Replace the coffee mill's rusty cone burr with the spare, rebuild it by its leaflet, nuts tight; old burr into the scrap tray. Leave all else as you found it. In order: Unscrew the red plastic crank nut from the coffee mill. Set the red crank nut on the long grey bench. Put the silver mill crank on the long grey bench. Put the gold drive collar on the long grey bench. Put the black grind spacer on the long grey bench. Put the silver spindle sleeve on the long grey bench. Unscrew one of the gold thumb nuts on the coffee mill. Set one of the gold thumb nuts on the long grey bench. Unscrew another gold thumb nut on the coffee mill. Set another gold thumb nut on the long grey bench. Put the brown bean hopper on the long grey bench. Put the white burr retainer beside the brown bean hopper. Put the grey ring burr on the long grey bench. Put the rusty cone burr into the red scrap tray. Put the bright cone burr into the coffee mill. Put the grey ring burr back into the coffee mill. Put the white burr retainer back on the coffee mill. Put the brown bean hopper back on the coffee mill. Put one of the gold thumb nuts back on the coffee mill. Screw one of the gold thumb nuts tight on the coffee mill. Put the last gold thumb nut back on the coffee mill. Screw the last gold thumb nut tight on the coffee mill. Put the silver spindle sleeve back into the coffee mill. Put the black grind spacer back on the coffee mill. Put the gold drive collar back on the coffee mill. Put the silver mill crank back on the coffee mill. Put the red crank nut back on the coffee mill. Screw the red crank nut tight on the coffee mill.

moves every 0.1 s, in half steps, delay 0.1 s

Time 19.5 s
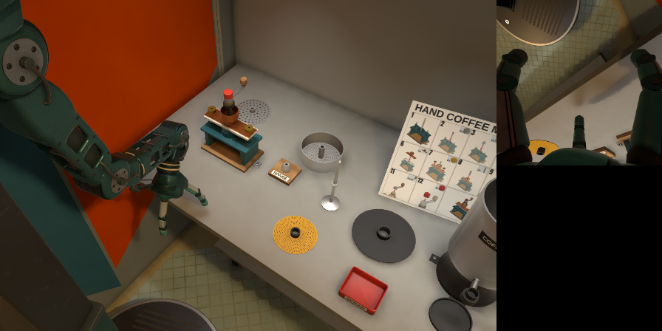C549 R441746423500600500530500595148t500416653i573542653m427542653e420662386

hold
R501500502
R503496507503496501500
R506490515505492502500
R510484526510488505500
R513478536515482505500
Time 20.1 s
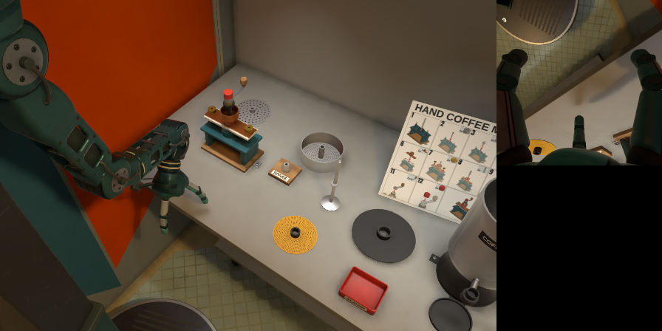C549 R442744426499600503526498596148t500416653i573542653m427542653e420661386

R517470545517478506500
R520462552520472507500
R524454557522468507500
R526446557523462504500
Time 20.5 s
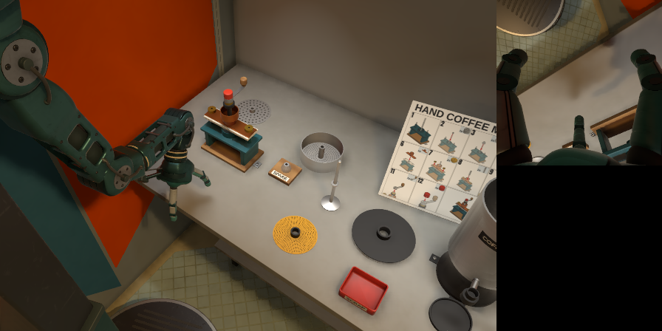C549 R445737437491598516508485598148t500416653i573542653m427542653e422661389

R527438556523458504500
R530430553524454502500
R533424548523450500500
R534418540521446499500
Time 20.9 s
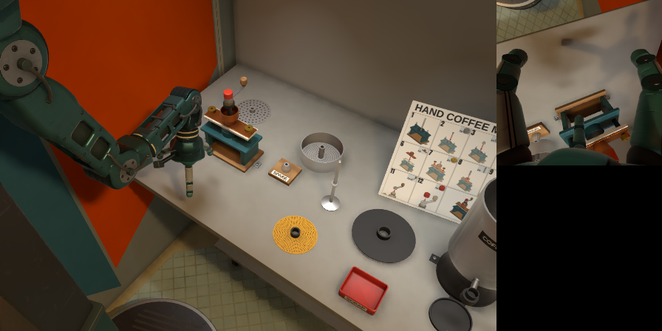C549 R451722449481594528477468592148t500416653i573542653m427542653e425659392

R535414532518444496500
R538414522516444492500
R541414512513442489500
R542412504509442484500
